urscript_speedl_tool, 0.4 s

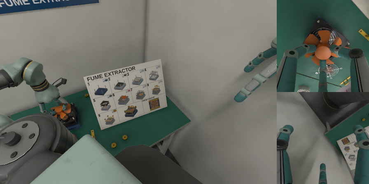R 308 213 219, 0 100 0, -79 0 62, 142, tips 0 -82 147, 71 41 147, -71 41 147. L -404 514 379, 1 100 1, 100 0 -3, 37, tips 0 27 146, 22 -13 146, -23 -13 146. Base. Head 38 46. Camera 645, 0 72 69, 100 0 0

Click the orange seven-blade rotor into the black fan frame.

speedl(in_tool([-0.001, 0.000, 0.001, 0.00, 0.00, 0.00]), a=5) # right
rq_move(0) # right
set_thumb([0.000, 0.000, 0.000]) # right
set_index([0.000, 0.000, 0.000]) # right
set_middle([0.000, 0.000, 0.000]) # right
speedl(in_tool([-0.001, 0.000, 0.000, 0.00, 0.00, 0.00]), a=5) # left
rq_move(214) # left
set_thumb([0.000, 0.000, 0.000]) # left
set_index([0.000, 0.000, 0.000]) # left
set_middle([0.000, 0.000, 0.000]) # left
set_base([0.000, 0.000, 0.000])
set_head([0.00, 0.00])
